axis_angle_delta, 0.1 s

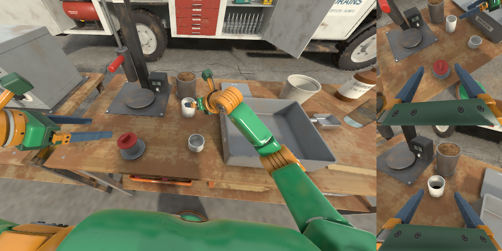R 530 4 133, 68 33 -66, 41 -91 -3, 80. L 317 283 209, 59 -28 -76, -44 -90 -1, 80. Camera 128 8 491, 61 5 -79, 8 -100 0

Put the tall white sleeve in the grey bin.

right position: 2.2 2.1 -1.2; rotation: -0.95 -0.04 -0.30 1.7
left position: -0.8 0.4 0.6; rotation: -0.36 0.73 -0.57 0.4
